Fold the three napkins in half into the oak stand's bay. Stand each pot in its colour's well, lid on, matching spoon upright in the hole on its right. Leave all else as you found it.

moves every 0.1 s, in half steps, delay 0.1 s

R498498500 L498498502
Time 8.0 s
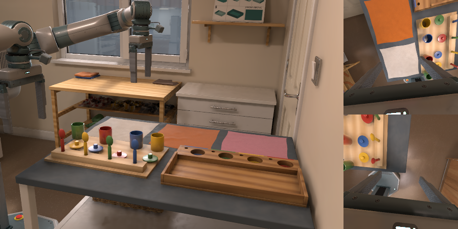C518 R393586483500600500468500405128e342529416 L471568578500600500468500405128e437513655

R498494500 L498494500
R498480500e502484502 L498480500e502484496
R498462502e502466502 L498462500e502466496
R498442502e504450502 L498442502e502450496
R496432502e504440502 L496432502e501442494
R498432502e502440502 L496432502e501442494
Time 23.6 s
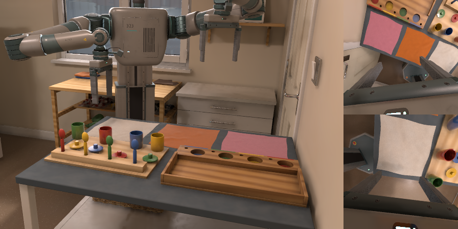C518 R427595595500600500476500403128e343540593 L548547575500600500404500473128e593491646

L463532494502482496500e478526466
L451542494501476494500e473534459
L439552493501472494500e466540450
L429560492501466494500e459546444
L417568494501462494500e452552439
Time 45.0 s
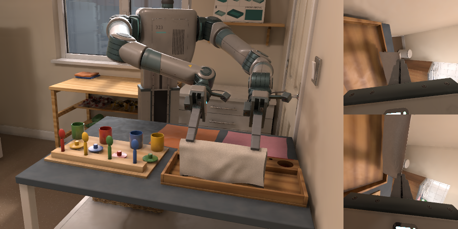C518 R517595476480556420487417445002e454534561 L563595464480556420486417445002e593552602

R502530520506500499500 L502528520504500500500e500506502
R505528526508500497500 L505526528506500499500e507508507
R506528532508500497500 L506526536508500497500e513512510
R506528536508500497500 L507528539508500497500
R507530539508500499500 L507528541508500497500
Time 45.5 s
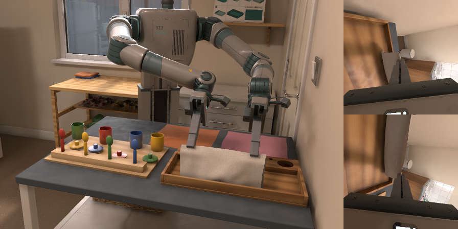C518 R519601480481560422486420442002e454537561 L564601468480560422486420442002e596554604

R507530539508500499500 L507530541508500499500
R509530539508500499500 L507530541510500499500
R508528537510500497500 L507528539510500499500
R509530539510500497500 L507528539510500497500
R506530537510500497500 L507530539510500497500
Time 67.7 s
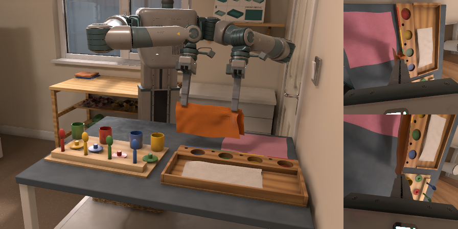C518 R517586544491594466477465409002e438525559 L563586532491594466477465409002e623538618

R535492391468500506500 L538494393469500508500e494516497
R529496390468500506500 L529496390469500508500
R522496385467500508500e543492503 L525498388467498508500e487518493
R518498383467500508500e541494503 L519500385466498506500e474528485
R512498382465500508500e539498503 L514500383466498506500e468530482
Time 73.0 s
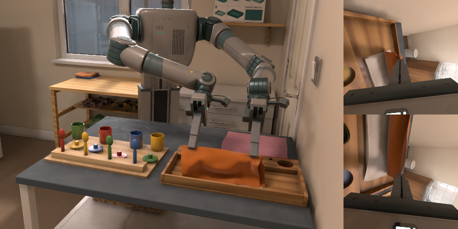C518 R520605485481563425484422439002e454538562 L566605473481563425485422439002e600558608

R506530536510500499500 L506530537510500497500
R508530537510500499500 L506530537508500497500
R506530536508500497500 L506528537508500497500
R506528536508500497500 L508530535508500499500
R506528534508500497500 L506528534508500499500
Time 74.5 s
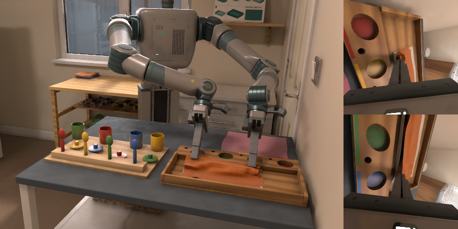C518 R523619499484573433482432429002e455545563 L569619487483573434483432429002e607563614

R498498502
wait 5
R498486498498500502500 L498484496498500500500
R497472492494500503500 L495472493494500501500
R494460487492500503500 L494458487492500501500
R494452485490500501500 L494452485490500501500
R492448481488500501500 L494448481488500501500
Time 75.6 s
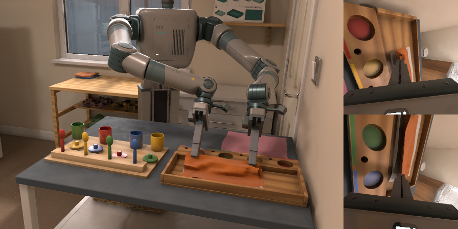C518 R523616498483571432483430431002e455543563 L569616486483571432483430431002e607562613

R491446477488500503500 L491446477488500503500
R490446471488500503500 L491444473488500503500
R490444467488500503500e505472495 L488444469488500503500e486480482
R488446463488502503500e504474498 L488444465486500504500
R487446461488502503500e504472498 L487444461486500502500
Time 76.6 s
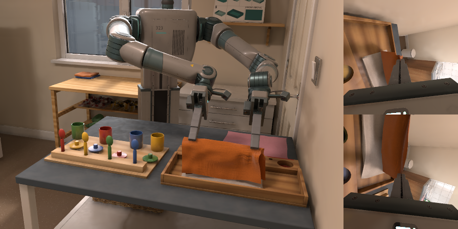C518 R519595483481559421485419443002e453533561 L565595471480559422485419443002e601555607

R487482455494500503500 L487480455494498503500
R487492457494500501500 L487492457494498501500
R487500459 L487500461
R489500473496500500500 L491500475
R492500485 L494498487
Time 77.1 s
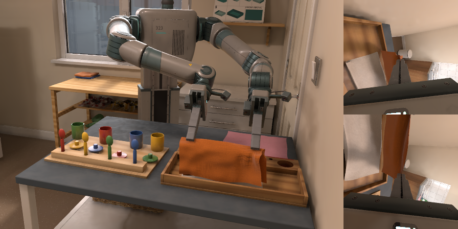C518 R517593475480556420486417446002e454533561 L563594462480556420487417446002e591552601

hold
hold
hold
hold
hold
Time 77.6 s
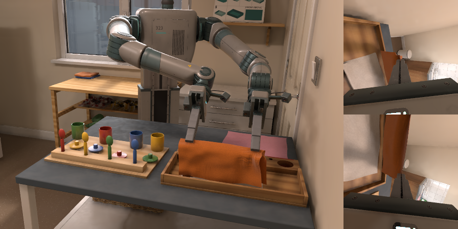C518 R517593474480556419486417446002e454533561 L563594462480556419487417446002e590552601

L499498506
hold
hold
hold
hold
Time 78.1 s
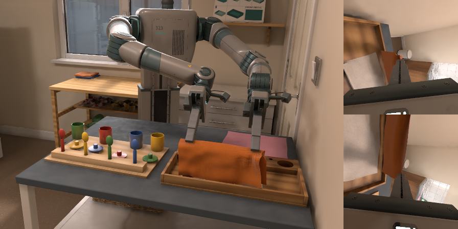C518 R517593474480556419486417446002e454533561 L563594462480556419487417446002e590552601

hold
hold
hold
L498496504
hold
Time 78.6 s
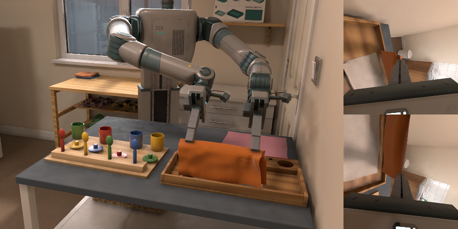C518 R517593474480556419486417446002e454533561 L563594462480556419487417446002e590552601

hold
hold
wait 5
R500504504 L499504508
R501512508 L499512510
R501520510 L501518512
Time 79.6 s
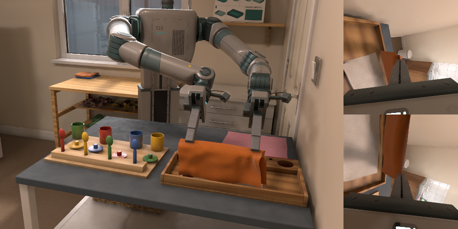C518 R517594474480556419486417446002e454534561 L563594462480556419487417446002e590552601

R501524512 L502522514
R502524514502500500500 L502524516
R502524516504500500500e509512505 L502526518504500500500
R502526518506500499500e509510505 L503526522506500497500
R505526522506500497500 L503526522508500497500
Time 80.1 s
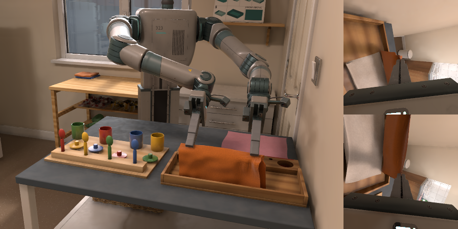C518 R517598476480556420486417445002e455536561 L563599463480556420487417446002e591555602

R505528524508500497500 L503526526
R505528526 L505526528506500499500
R505526528508500499500 L506526530506500499500
R506524530508500499500 L506526532508500499500
R506524530508500497500 L506526534508500497500
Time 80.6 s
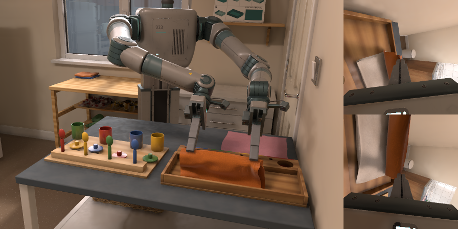C518 R518605480481560423485420441002e455538562 L564605468481560422486420442002e594557605

R506524532508500497500 L506522534508500497500e515504506
R506526532508500497500 L504522534508500497500
R506526532508500499500 L506522534508500497500
R506524532508500499500 L506522534508500499500
R506522532508500499500 L506524534508502499500
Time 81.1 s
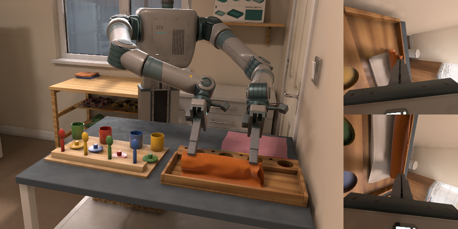C518 R520610486482565426484424437002e455541562 L566610474482564426484424437002e598559607

R506522532508500497500 L506522534508500499500
R506522532508500497500 L506522534508500497500
R506522532 L506520532508500497500
R506520532506500499500e508508503 L506520532
R506518532506500499500 L506518532506500499500
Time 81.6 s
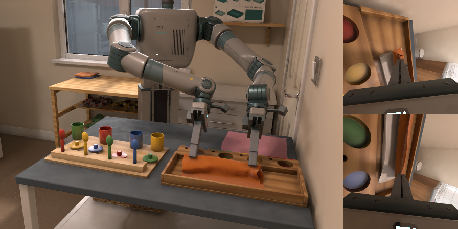C518 R521614491483568429483427434002e455543563 L567615479483568429483427434002e602561610

R506516530506500499500 L506516532506500499500
R506514530506500499500 L506514530506500499500
R505514528506500499500 L503512528506500497500
R505510528506500497500 L503512528506500497500
R503508524506500497500 L503508526506500497500
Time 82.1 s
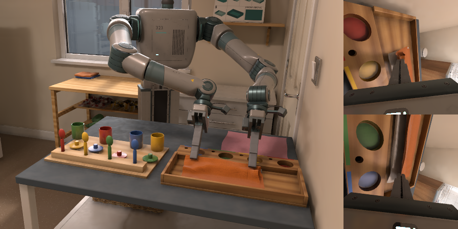C518 R523618497483571432483430431002e455544563 L568618485483571432483430431002e605562613

R502504518 L504506520506500499500
hold
hold
hold
hold
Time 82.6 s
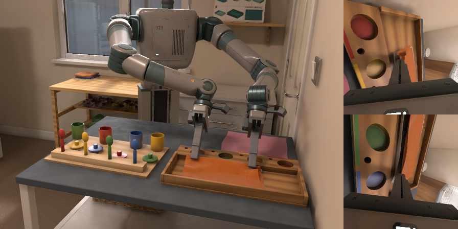C518 R523619499484573433482431429002e455545563 L569619487483573434483432429002e606563613

R499498508 L499496508
R501498512500500500514 L499496512500500500514
R499496512
R499494506 L499494506
R498494502
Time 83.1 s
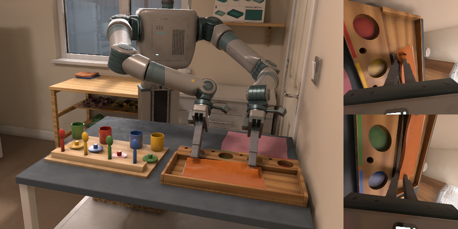C518 R524619500484573433482431429016e455545563 L569619488483573434483432429016e607563614

R498494500 L498494502
R498490504 L499490506
R501484512 L501484512
R502478518 L504478520e517490506
R503474524 L505472526
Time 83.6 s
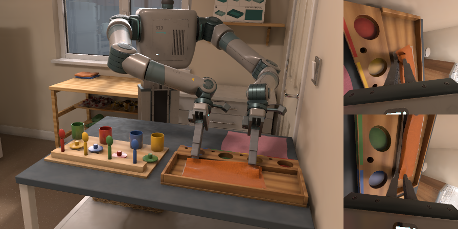C518 R524617501484573433482431429016e454544563 L570617489484573434483432429016e609562615

R506470530 L504468530
R506468532 L506466532
R503474526 L503474524
L502482516
hold
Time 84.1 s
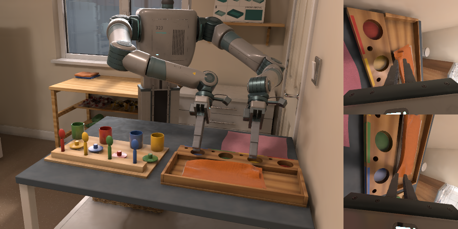C518 R525612506484573433482431429016e454542562 L571612494484573434483432429016e614560618

R498496502
hold
hold
hold
Le488514497
Le480530500
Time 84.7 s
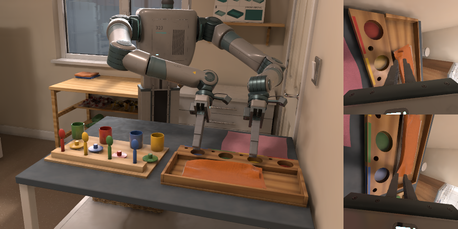C518 R525612506484573433482431429016e454541562 L571612494483573434483432429016e614560618

Le472544503
Le468550504
L498498502e466550504
Le470538502
hold
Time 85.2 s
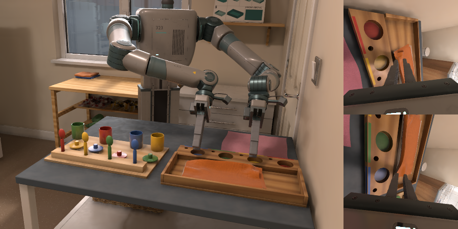C518 R525612506484573433482432429016e454541562 L571612494483573434483432429016e610569619

hold
hold
hold
hold
L509490521506500497529
L519480542512500497500
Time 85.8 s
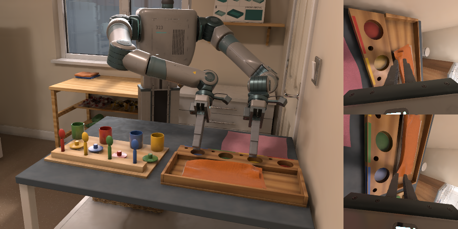C518 R525612506484573433482432429016e454541562 L571612495483574434483432429030e609570620

L534472562519500494500
L541470574525500493500
L544472581529500492500
L549476587531500492500
L551482591533500492500
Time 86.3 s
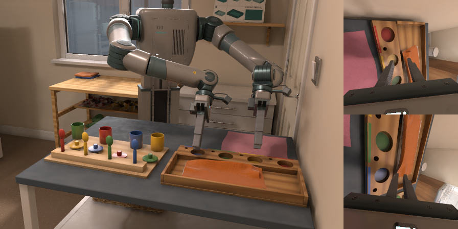C518 R525612506484573433482431429016e454541562 L579607508487583446480445419045e617565623

L558486594535500492500
L562494595537500492500e533460506
L563498593539502491500
L567502593541500489500
L565506591541500491500
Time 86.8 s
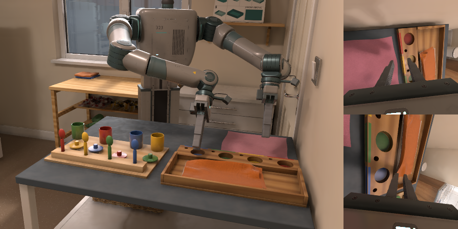C518 R525612506484573433482431429016e454541562 L591606525492594468477467408045e625558626

L565510587539500489500
L560514583535500492500
L554522578531500492500
L549528573527500493500
L540538568523500493500
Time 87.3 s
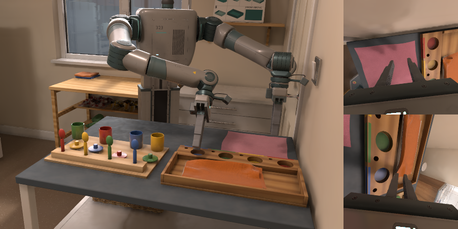C518 R525612506484573433482431429016e454541562 L602609540497599488476488404045e628556628

L533542558521500493500
L523532542
L511518525
hold
hold
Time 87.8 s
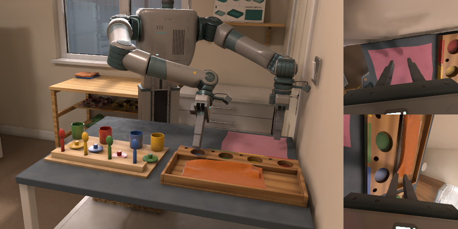C518 R525612506484573433482431429016e454541562 L607616549500600499476500403045e630557631

hold
hold
R511494491
R524488479
R536486467
R543486459
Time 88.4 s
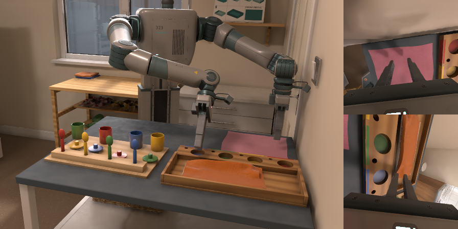C518 R528611503484573434482432429016e457541563 L607616549500600500476500403045e630557631

R549488452e570492514
R552492447
R553496441
R553502439
R548508444
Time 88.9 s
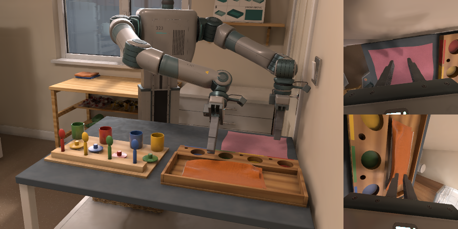C518 R538610493483573434482432429016e471540566 L607616549500600500476500403045e630557631

R539516453
R526528469
R516536482
R508536501
R506528515
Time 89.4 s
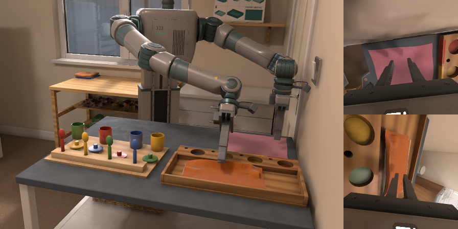C518 R544616486484573434482432429016e483545572 L607616549500600500476500403045e630557631

R505516526
R504510532
R504506534
R504504534
R503502526
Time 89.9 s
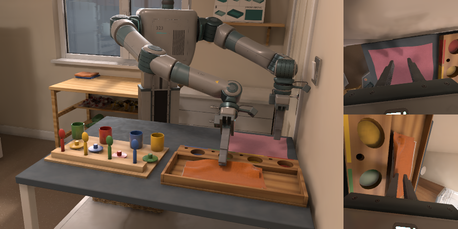C518 R546618491484573433482431429016e482547572 L607616549500600500476500403045e630557631

R502498518
R499490512
R499478510
R500460518
R503448526e497470492
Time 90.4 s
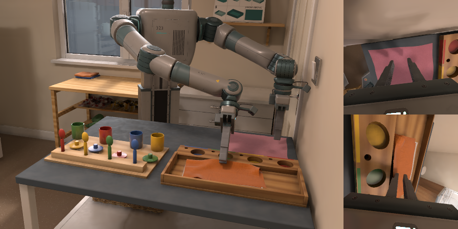C518 R547616494484573433482431429016e481545571 L607616549500600500476500403045e630557631

R503454524e499472494
hold
hold
hold
hold
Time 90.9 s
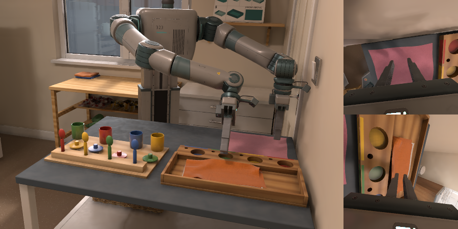C518 R547611497484573433482432429016e480542570 L607616549500600500476500403045e630557631

hold
hold
hold
R496496502
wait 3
R500490520506500499529
R507484541512500497500 L498498502
R511478561518500496500
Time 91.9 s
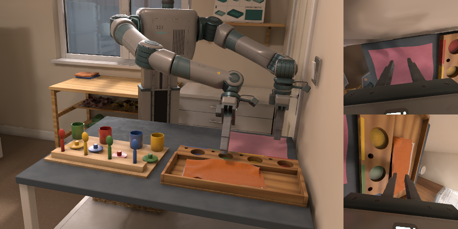C518 R548610499484574435482433428045e479541569 L607616549500600500476500403045e630557631

R515476573519500494500
R517478578523500493500
R518480584525500493500
R519484588528500495500e504488500
R521486592528500495500
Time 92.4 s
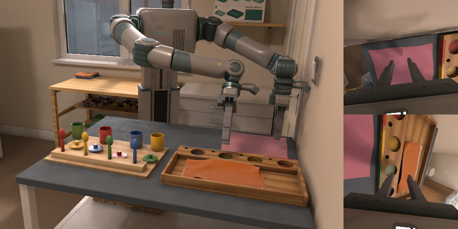C518 R551606513488584447480445419045e477538568 L607616549500600500476500403045e630557631

R522490596530500494500
R524494600531500492500
R522500602533500492500
R524504604535500492500
R524510604535500492500
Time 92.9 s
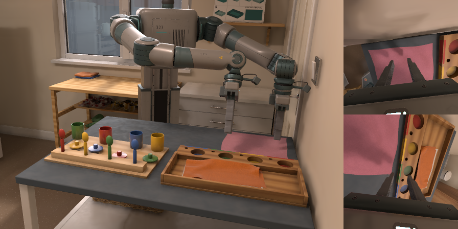C518 R556606532492593465478464409045e477539568 L607616549500600500476500403045e630557631

R524514604535500492500
R524518600535500492500e507524509
R523524594533500492500 L498498502
R520532584531500492500 L498506502
R517542577529500492500 L498516502
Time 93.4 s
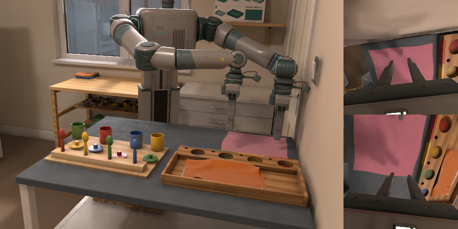C518 R561609549496599485476485404045e478543569 L607616549500600500476500403045e630557631

R514554565525500493500 L498532502
R510562549519500494500 L496542502
R506566534 L496544502
R502564520 L498540502e492514499
R499550510 L498530502e494508497
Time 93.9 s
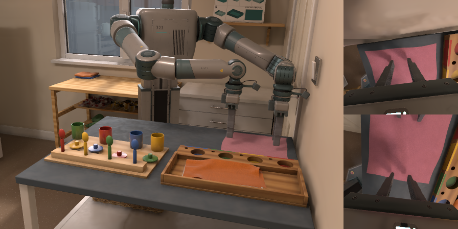C518 R564622560500600499476500403045e479553572 L607624549500600500476500403045e629561632

R497534506 L498522502
R496520502 L498516502
R498510500 L498510502
hold
hold
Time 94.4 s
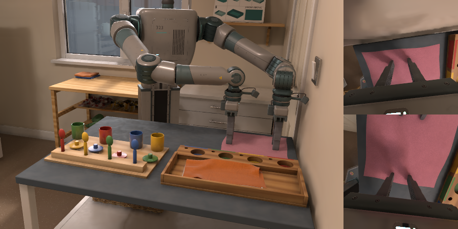C518 R564627560500600500476500403045e479556573 L607627549500600500476500403045e628561632

hold
hold
R498500502500500500495 L498504500500500500495
hold
hold
hold
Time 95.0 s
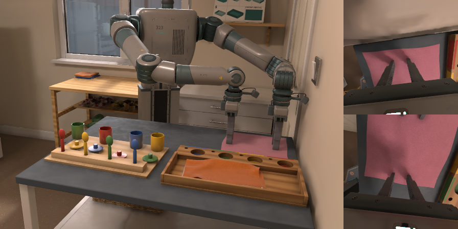C518 R564627560500600500476500403040e479556574 L607627549500600500476500403041e628561632

R498500500500500500496 L498504500500500500495
hold
hold
hold
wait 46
R498500500500500500495 L498504502500500500495
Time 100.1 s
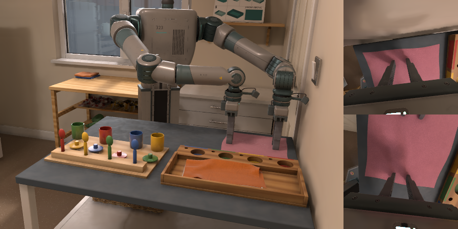C518 R564627561500600500476500403036e479556574 L607627549500600500476500403036e628561631

hold
hold
hold
R498500500498500500496 L498504502500500500495
hold
R498500500498500500497
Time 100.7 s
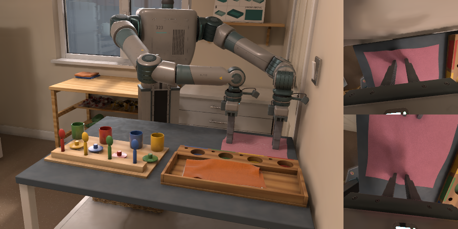C518 R564627560500600500476500403028e480556574 L607627549500600500476500403027e628561632

hold
R498500500500500500497 L496504502500500500495
hold
R498500502500500498496 L498504502500500500495
hold
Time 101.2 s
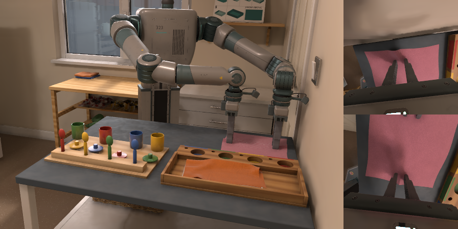C518 R564627560500600500476500403022e480556574 L608627549500600500476500403023e628561632

R496500502500500500495 L498504502500500500495
hold
R496502502500500500496 L498504502500500500495
hold
R498502502500500500497
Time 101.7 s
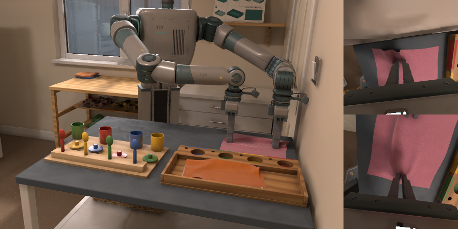C518 R564627560500600499476499403011e479556573 L607627549500600500476500403011e628561632

hold
R498500502502500500504
L498504502500502498497
L498504502500502498507
R498500502500500500500
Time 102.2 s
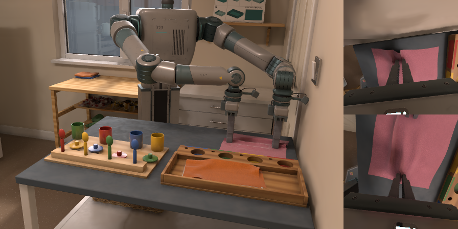C518 R564627560500600500476500403009e479556574 L607627549500600500476500403010e628561632

R498500502500500500497 L498504502500500500504
hold
hold
R498500502500500500505
R498500502500500500495 L498504502500500500490
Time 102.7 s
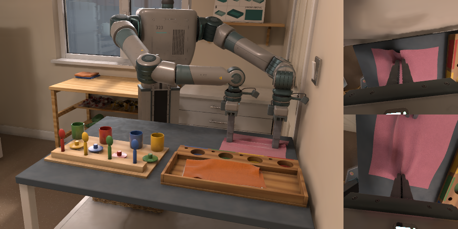C518 R564627560500600500476500403003e479556574 L607627549500600500476500403008e628561632

hold
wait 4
R496498502 L498502502
R496490502 L498492502
R496478502 L498480502
R496460502 L498462502
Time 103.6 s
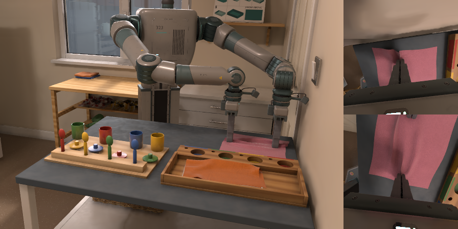C518 R564626560500600500476500403002e479555573 L607626549500600500476500403002e628561632

R494446503 L496446502
R490436503 L494434503
R486430504 L488428503
R483426506e490458483 L485426506
R479422507e488458483 L481424506
